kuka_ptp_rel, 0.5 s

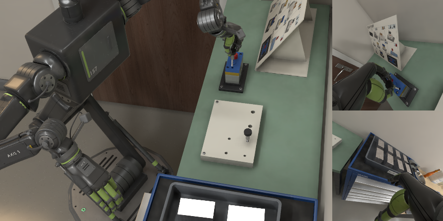R joints 12 82 10 125 76 -82 34, 401 -375 203, 0 0 -100, 100 0 0, 96, tips 15 -12 123, 21 106 124, 4 106 125, -13 107 122, -28 104 102. L joints 125 49 -124 117 87 -106 145, 411 315 173, 0 0 -100, -6 -100 0, 18, tips 15 -32 124, 23 -64 125, 6 -65 124, -10 -42 56, -22 -42 51. Torso joints 419. Base. Camera 1031 -796 1302, -44 51 -74, 82 57 -10

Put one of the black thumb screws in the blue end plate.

L: PTP_REL {A1 -0.63, A2 -0.10, A3 -0.38, A4 0.72, A5 -1.21, A6 0.40, A7 1.36}
L: GRIP(2.7)
